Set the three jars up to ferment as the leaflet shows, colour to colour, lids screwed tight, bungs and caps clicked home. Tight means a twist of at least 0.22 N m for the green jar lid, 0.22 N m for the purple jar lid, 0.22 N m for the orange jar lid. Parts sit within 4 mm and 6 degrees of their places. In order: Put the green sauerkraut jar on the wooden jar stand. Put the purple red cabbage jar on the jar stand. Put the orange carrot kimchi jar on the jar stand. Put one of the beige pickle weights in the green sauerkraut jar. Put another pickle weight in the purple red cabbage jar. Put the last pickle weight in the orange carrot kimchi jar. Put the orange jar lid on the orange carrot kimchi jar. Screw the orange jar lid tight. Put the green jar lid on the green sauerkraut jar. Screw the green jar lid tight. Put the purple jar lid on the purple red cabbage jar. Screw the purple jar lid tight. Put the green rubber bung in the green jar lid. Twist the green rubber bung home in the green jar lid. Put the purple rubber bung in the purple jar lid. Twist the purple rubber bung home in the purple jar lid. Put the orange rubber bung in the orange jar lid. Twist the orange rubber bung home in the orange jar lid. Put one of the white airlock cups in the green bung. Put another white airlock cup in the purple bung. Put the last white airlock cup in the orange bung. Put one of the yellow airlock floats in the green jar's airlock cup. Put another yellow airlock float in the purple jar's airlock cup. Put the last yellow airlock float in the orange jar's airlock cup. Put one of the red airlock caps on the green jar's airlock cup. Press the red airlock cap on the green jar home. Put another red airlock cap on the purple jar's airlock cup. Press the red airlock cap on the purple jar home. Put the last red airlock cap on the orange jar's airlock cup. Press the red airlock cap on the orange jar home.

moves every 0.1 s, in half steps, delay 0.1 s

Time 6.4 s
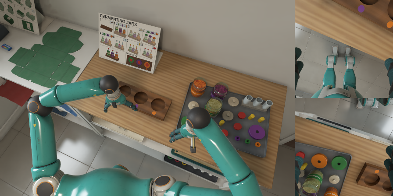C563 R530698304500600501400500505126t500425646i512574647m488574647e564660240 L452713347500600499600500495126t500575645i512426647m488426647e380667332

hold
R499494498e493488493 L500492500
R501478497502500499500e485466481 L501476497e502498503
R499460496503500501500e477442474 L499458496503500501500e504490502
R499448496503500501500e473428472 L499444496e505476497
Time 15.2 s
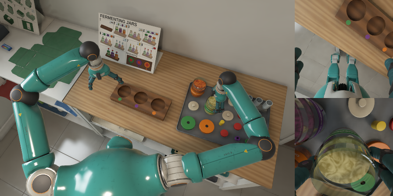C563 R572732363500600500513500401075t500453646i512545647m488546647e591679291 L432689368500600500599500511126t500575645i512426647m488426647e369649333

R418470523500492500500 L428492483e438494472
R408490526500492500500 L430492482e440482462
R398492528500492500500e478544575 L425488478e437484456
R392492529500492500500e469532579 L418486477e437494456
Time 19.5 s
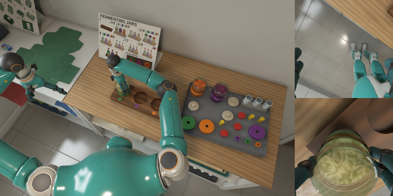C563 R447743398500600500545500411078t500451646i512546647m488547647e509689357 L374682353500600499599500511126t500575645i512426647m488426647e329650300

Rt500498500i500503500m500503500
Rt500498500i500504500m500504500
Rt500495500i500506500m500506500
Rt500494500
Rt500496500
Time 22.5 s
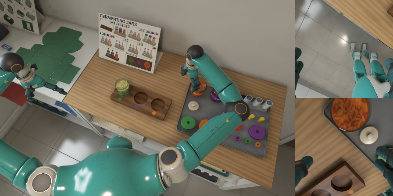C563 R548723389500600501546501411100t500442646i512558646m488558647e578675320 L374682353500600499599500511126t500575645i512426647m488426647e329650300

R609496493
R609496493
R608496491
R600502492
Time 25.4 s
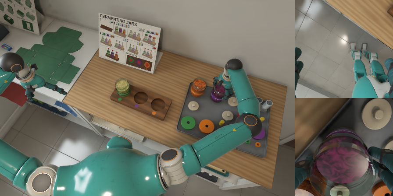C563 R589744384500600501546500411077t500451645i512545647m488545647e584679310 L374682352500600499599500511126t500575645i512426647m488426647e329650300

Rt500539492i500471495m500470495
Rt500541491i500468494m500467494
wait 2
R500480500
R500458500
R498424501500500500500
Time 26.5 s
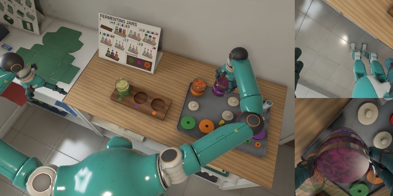C563 R586719384500600500548500412075t500452645i512544647m488544647e583672310 L374682352500600499599500511126t500575645i512426647m488426647e329650300

R448406489500496500500
R429428485
R414450481498498501500
R404478479498498501500
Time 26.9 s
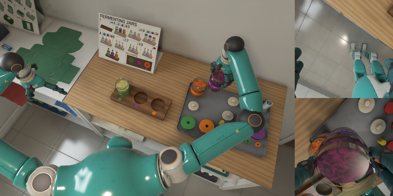C563 R572704381500600500550499413075t500452645i512544647m488544647e582668311 L374682353500600499599500511126t500575645i512426647m488426647e329650300

R398500480500496500500e498496501
R398518480e496498506
R396524481499496503500
R397526484
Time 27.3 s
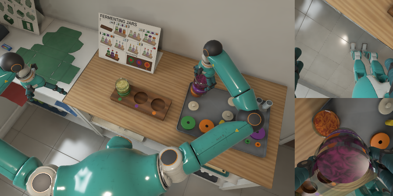C563 R550707377501600500552500414075t500452645i512544647m488544647e581668312 L374682353500600499599500511126t500575645i512426647m488426647e329650300

R396528491500498500500
R396526496500496500500
R397524498
R398524504
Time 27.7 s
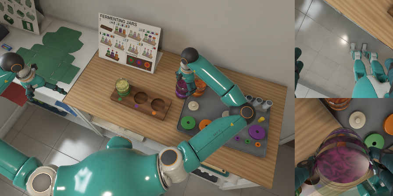C563 R528713376500600499554499416075t500452645i512544647m488544647e576672322 L374682353500600499599500511126t500575645i512426647m488426647e329650300

R398524508500496500500
R399526510
R399524515501496502500
R398524519
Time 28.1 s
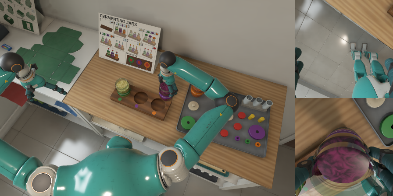C563 R506719378500600499555499417075t500452645i512544647m488544647e565678336 L374682353500600499599500511126t500575645i512426647m488426647e329650300

R399524521500498500500e427514556
R401524520502496499500
R401522520
R412522519
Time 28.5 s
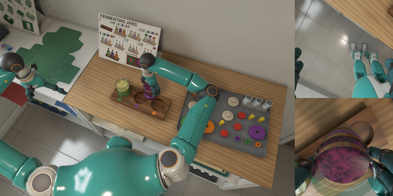C563 R485725383501600500557499418075t500452645i512544647m488544647e548682348 L374682353500600499599500511126t500575645i512426647m488426647e329649300

R425522515500498500500
R453520509
R478520504
R495512503501500502500
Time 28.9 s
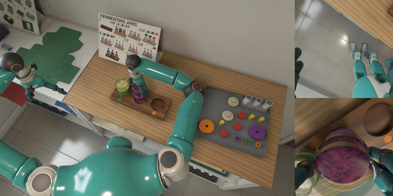C563 R473731386501600499558499419075t500452645i512544647m488544647e538685352 L374682353500600499599500511126t500575645i512426647m488426647e329649300

R500502500
hold
hold
R498506496
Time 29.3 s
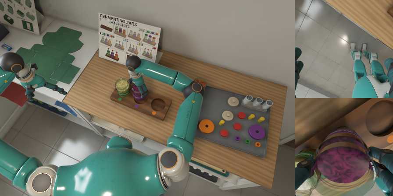C563 R473732386500600500558500419075t500452645i512544647m488544647e538685352 L374682353500600499599500511126t500575645i512426647m488426647e329649300

R497518495
R498526496
R499526498
R499526498
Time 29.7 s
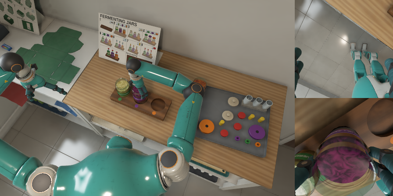C563 R473737385500600499558499419075t500452645i512544647m488544647e539688352 L374682353500600499599500511126t500575645i512426647m488426647e329650300

R497524499
R500518500
R500512500
hold
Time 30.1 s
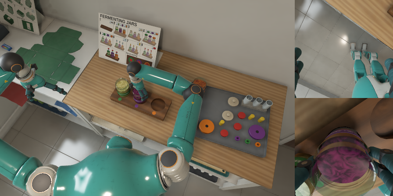C563 R473742385500600500558499419075t500452645i512544647m488544647e539691352 L374682353500600499599500511126t500575645i512426647m488426647e329650300

hold
hold
R500502500t500531495i500476497m500475496
Rt500511500i500492500m500491500
Rt500499500i500501500m500501500
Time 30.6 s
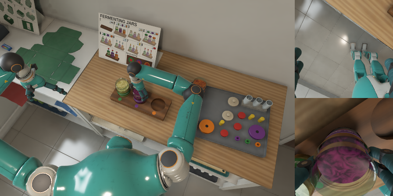C563 R473742385500600500558500419076t500452645i512545647m488545647e539691352 L374682352500600499599500511126t500575645i512426647m488426647e329649300

Rt500498500i500502500m500502500
Rt500497500i500503500m500503500
Rt500496500i500503500m500503500
Rt500494500i500507500m500507500
Rt500496500i500506500m500506500
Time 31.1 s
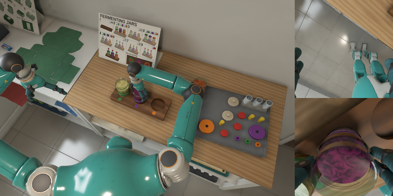C563 R473743385500600500558500419086t500447645i512550647m488549647e539691352 L374682353500600499599500511126t500575645i512426647m488426647e329650300

Rt500499500i500504500m500504500
hold
R500496500
R500482500
R502460499t500497500i500503500m500503500
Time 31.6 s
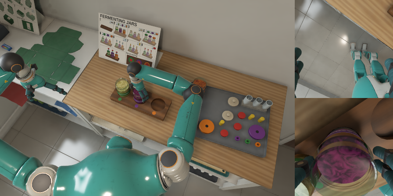C563 R473742385500600500558500419091t500445645i512553647m488553647e539690352 L374682353500600499599500511126t500575645i512426647m488426647e329650300

R506434499t500495500i500505500m500505500
R519420502
R552438507
R584466509500500500500t500499500
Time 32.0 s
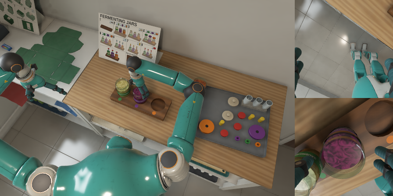C563 R476728385500600500558500419099t500441645i512557647m488557647e542683351 L374682352500600499599500511126t500575645i512426647m488426647e329649300

R600488510
R603492511
R603494511
R603494513
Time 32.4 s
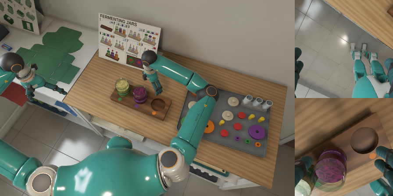C563 R497725387500600500558500419100t500441645i512558647m488558647e557681342 L374682353500600499599500511126t500575645i512426647m488426647e329650300

R603496513
R603496511
R603494511
R604494510
